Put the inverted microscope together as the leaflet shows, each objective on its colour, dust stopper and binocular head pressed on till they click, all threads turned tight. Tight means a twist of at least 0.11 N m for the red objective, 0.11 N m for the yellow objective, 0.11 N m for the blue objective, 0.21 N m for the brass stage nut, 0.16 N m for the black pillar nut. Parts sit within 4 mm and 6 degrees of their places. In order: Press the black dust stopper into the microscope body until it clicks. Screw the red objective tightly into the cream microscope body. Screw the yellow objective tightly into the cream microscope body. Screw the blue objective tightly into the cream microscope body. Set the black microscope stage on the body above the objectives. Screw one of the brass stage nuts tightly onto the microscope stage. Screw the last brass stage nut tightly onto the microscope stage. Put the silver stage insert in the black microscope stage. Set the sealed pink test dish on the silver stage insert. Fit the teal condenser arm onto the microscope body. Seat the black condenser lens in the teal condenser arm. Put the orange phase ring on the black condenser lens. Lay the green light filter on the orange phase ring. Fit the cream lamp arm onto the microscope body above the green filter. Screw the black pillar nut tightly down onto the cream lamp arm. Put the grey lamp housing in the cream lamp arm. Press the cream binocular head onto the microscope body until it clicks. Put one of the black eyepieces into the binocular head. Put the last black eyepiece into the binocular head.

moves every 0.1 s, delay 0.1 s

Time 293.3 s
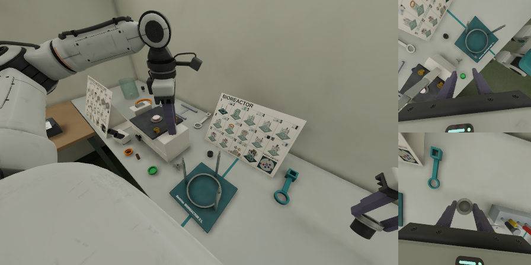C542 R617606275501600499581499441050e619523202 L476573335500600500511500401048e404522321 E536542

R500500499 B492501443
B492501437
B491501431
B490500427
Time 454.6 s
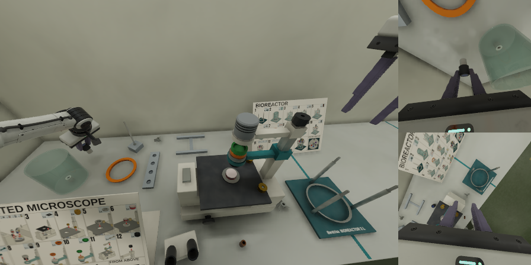C542 R590542310500600501560500420042e621498246 L359619356450584521462501407030e377538272 E502542

R475490491499465501500e495495504 L538474470493499484500
R475491490500465500500 L538473469493499485500
R475492489500466500500 L539473469493500485500
R474495489499466500500 L539473470493500484500
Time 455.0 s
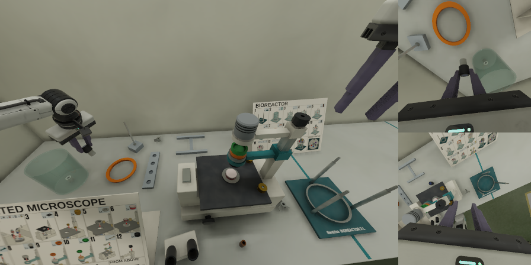C542 R580538306500600501590500456042e619497247 L373609344468594514463501407030e372534265 E502542

R473497490499466500500 L538472470493500484500
R473498490500466501500e494495505 L538473470493500484500
R473499489500466501500e494495505 L536474472493500485500
R472500488500466500500e493497507 L528479478495500489500
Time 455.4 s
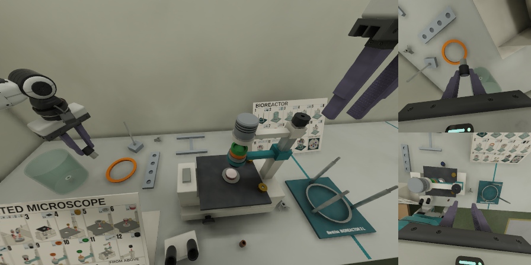C542 R566537301500600500599500515042e616495250 L392595329493600504463501407030e368531257 E502542

R472501489499466500500e492497509 L519486486496500492500
R472500490500466500500e492497510 L510494493
R472500489500466501500e491497510
R473501489499466501500e491498511 L501500500
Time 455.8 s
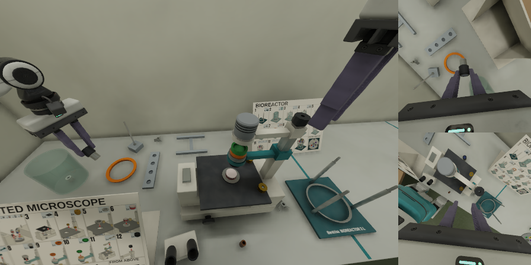C542 R554537296500600500578500563042e612493255 L397591325500600500463500407030e367530256 E502542

R474503490500466500500e490498512
R476506490500466500500e491499512
R477508490500466500500e491502513
R478511492500465501500e492504513
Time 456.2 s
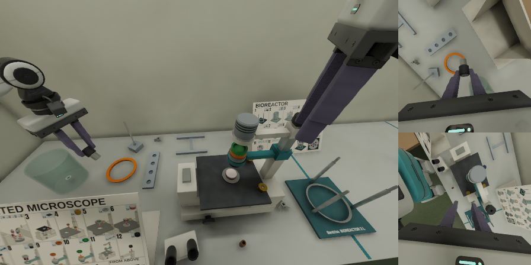C542 R543539291501600500535499594042e607493260 L397591325500600500463500407030e368530256 E502542

R480513493499466501500e492505513
R482516493500466500500e493507514
R483519493500466500500e494509515
R485522493500466500500e494511515
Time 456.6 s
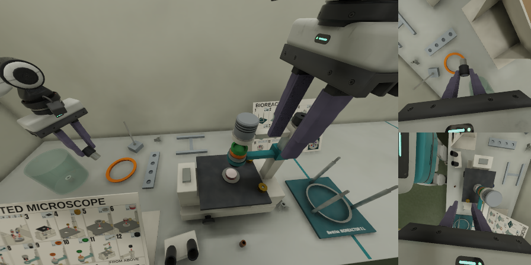C542 R535545288501600500488500599042e605495265 L397591325500600500463500407030e368530256 E502542

R486524494500466501500e495513514
R487525495500466501500e495514514
R487526495500466500500e493514515
R487527495500465500500e492515515
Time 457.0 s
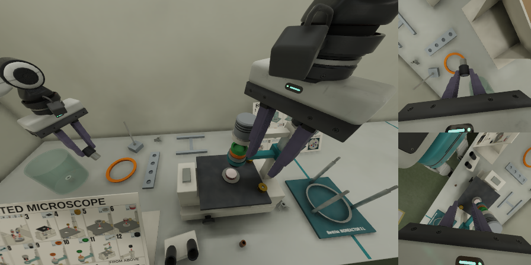C542 R529556286500600500440500580042e602500272 L397591325500600500463500407030e367530256 E502542

R487526495500465500500e492516515
R488526495500466500500e491516515
R487527495500466500500e491515514
R487527495500466500500
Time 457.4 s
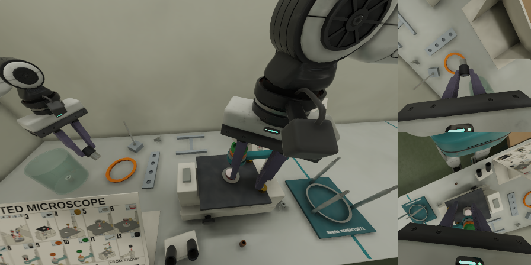C542 R523568284501600500407500537042e598507279 L397591325500600500463500407030e367530256 E502542

R487526495500466501500
R488525495500467501500
R489523496500469500500
R491518497500476500500
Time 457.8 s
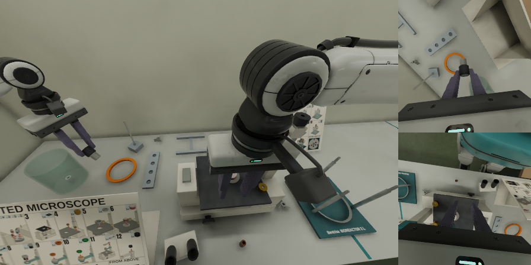C542 R518580281500600500401500486042e593515285 L397591325500600500463500407030e367530256 E502542

R494513497500484500500e496505504
R497506498500492500500e498502502
Re499501501
hold
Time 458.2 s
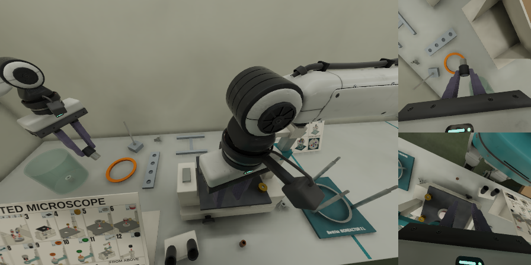C542 R515584280500600500406500466042e590519288 L397591325500600500463500407030e368530256 E502542

hold
B499500499
B490500494
B475500485
B462501476
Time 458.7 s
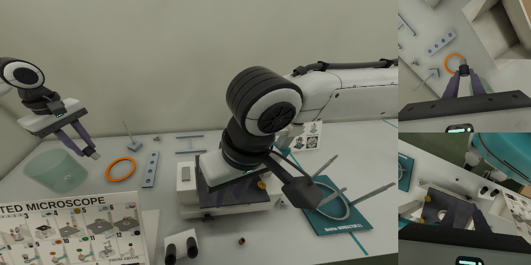C543 R515584280500600500406500466042e590519288 L397592325500600500463500407030e367530256 E502542

R501499497 B457501473
B463501477
B478500486
hold
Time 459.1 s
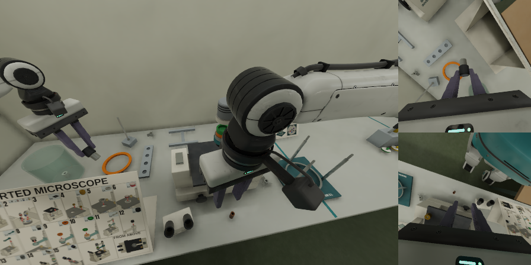C542 R515584281500600501406500466042e589519290 L397591326500600501463501407030e367530258 E502542

hold
hold
hold
hold
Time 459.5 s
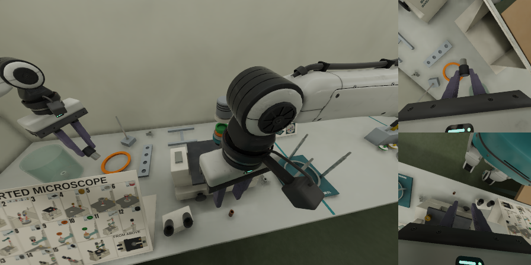C543 R515584281500600500406500466042e590519287 L397591325500600500463500407030e368530256 E502542

hold
hold
R492506501500500500510
R482513501500500500529
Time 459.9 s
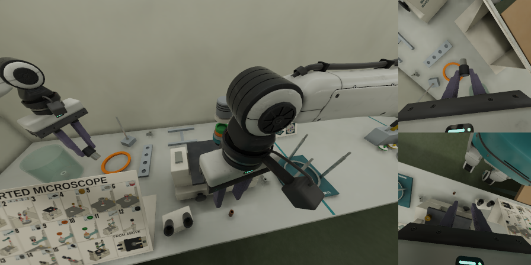C542 R514585281500600500406500466042e588519288 L397591325500600500463500407030e367530256 E502542

R472521502
R465527504500500500540
R462530504500500500521
R461530503500500501521
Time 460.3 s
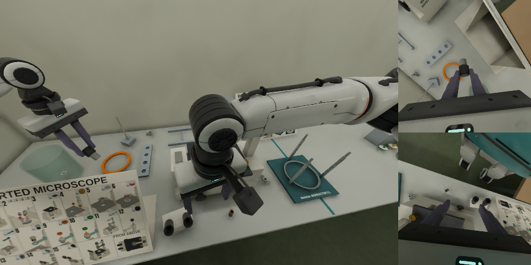C542 R502595282501600500406501466092e578523293 L397591325500600500463500407030e368530256 E502542

R460530503e462515507
R461530504501500501513e461514504
R466529504e468516502
R474527503e474515500
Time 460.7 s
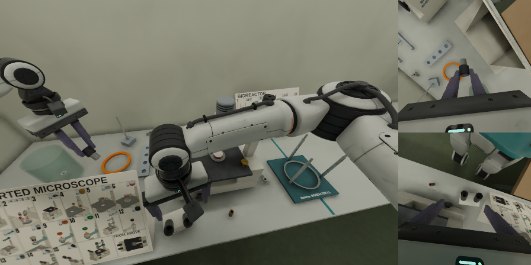C542 R485608283501600500406501466125e559530296 L397591325500600500463500407030e368530256 E502542

R485523501
R494518500
R499510500
hold
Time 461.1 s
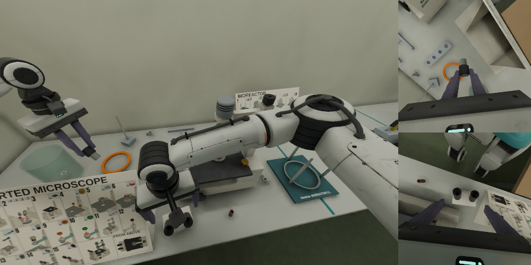C542 R479618284500600500406500466125e552536296 L397591325500600500463500407030e368530256 E502542

R500500500
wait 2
R500510500
R500520500
R499527501
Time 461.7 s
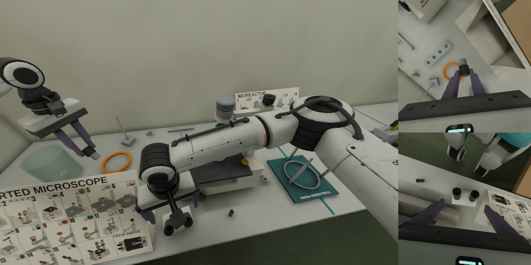C542 R479620284500600500406500466125e552537296 L397591325500600500463500407030e368530256 E502542

R499530501500499500500
R500531500
R500531500
R500530500
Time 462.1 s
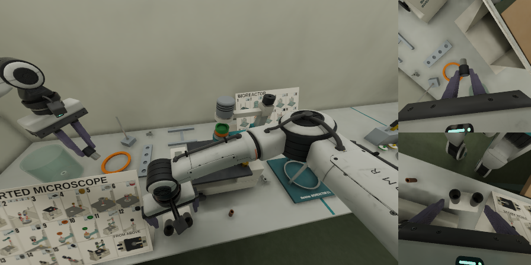C542 R479632284500600500406500465125e550545295 L397591325500600500463500407030e368530256 E502542

R500527500
R500522500
R500516500
R500508500
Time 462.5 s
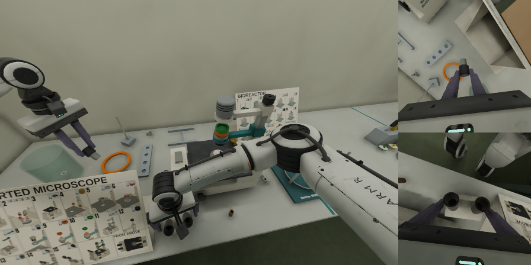C542 R479645284500600500406500465125e549552294 L397591325500600500463500407030e368530256 E502542

hold
hold
R500500500500500500460
R500500500500500500460
R500500500500500500460
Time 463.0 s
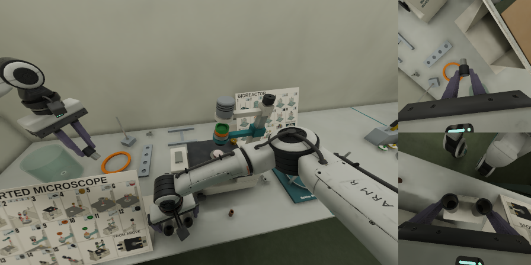C542 R479647284500600500406500465125e548553294 L397591325500600500463500407030e368530256 E502542

hold
R500500500500500500460
R500500500500500500490
R500500500500500501490
R500500500500500501490e500496501
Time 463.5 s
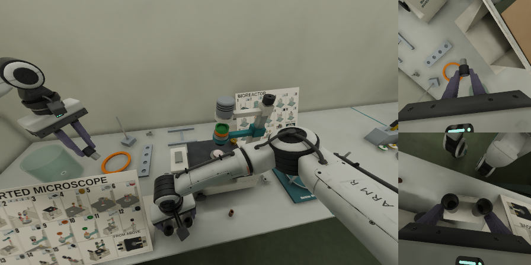C542 R479647284500600500406500465104e548553294 L397591325500600500463500407030e368530256 E502542

Re499495501
R500500500500500500500
hold
hold
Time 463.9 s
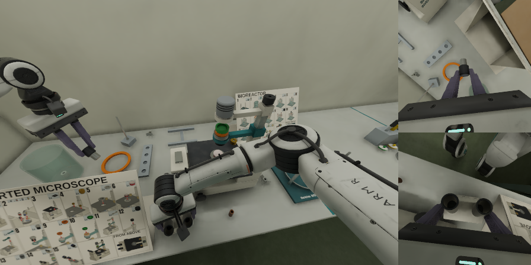C542 R479647284500600500406500465104e548552294 L397591325500600500463500407030e368530256 E502542

hold
R500492500
R500483500500501500500
R500473502500506500500
R500465505500513500500
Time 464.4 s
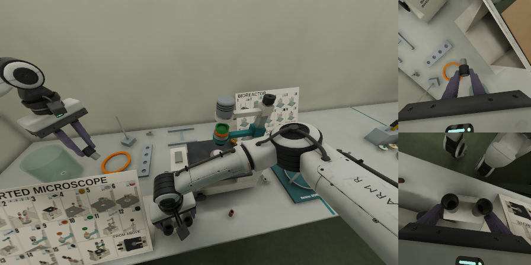C542 R479643284500600500406500466104e549550294 L397591325500600500463500407030e368530256 E502542

R500457507500521500500
R500451509500528500500
R500448510500530500500
R500448510500530500500
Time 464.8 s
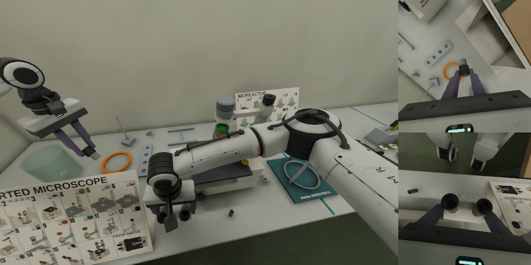C542 R479625287500600500400500496104e552542296 L397591325500600500463500407030e368530256 E502542

R500448510500531500500e503472500
R499449511500531500500e502472499
R499452516500532500500e502474498
R500457523500534500500e500476497
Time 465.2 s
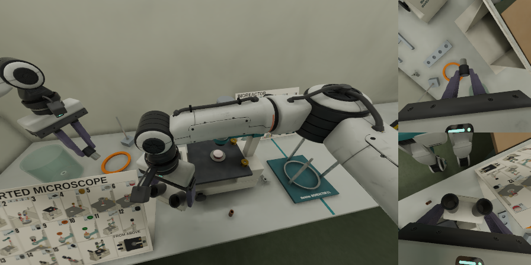C542 R479602292499600500410499543104e554530296 L397591325500600500463500407030e368530256 E502542

R500468533500535500500e499481497
R500479541500534500500
R500489547500532500500
R500496549501530500500
